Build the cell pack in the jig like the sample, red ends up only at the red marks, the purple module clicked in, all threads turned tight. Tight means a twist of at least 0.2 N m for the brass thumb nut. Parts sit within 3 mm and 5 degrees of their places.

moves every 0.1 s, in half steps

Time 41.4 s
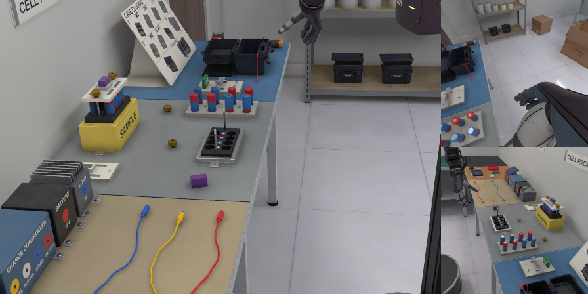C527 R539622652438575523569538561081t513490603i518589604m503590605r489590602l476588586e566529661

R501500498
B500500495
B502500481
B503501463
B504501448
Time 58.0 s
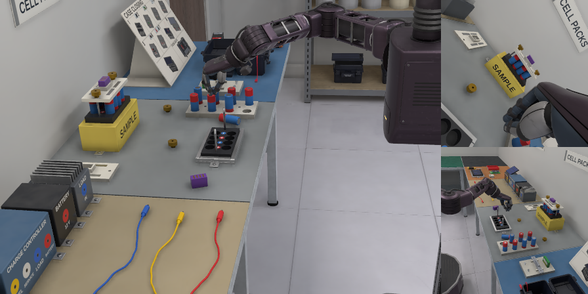C527 R482656640486596524403482515000t513534605i520543606m506543606r492534555l482533550e566618665

Rt500480500i500521501m501522500
Ri501520501m500520500
Ri500514500
hold
Ri499502499
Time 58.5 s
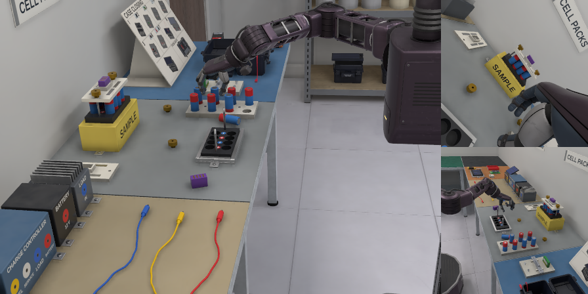C527 R482656640486596524403482515037t513515605i520564606m506564606r492534555l482533550e566618666

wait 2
R504494501
R508486507502496501500
R512484514508488500500
R515498519514478502500
R519514520518468501500
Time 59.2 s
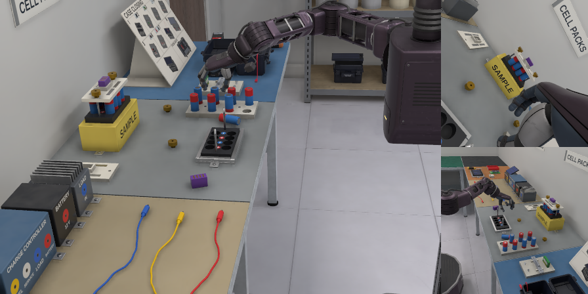C527 R483654642484595526402481509038t513514605i520564606m506564606r492534555l482533550e570617667

R519524520520464502500
R519524520522464503500
R519526520522464503500
R519524520520462502500
R516524522520464504500
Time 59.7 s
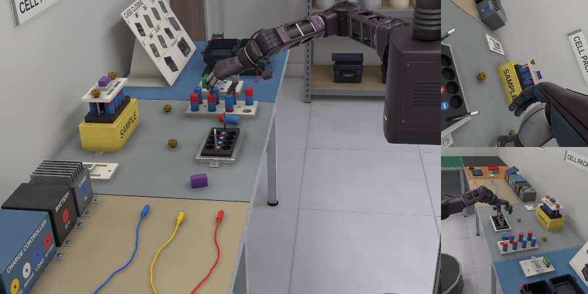C527 R487660648473589536405481477038t513514605i520564606m506564606r492534555l482533550e581619671

R516526522520464504500
R518526522522464503500
R519524520522464503500
R517524520520464502500
R516526522520464502500
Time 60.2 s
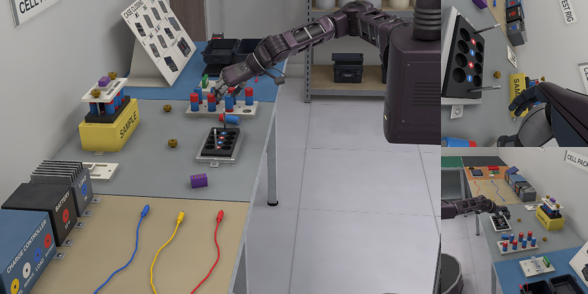C527 R491666654457581541419486443038t513514605i520564606m506564606r492534555l482533550e589620673

R516526524520462502500
R518526522522462503500
R517526520522462503500
R515528519520468502500
R510528516516474503500
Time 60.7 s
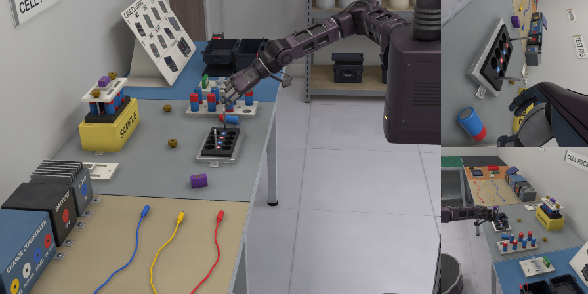C527 R495673660443573539440497420038t513514605i520564606m506564606r492534555l482533550e594619674

R508524509510484501500
R503514503
hold
R501500496
hold
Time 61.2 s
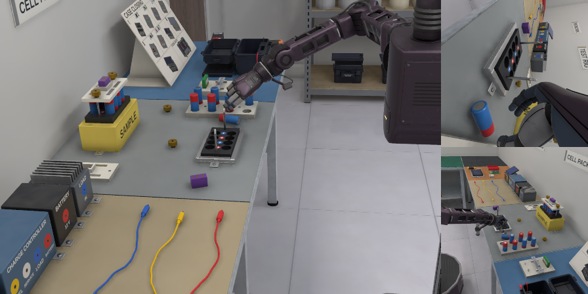C527 R495676662440571538446500416038t513514605i520564606m506564606r492534555l482533550e594619674

hold
hold
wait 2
R502500494500498500500
hold
hold
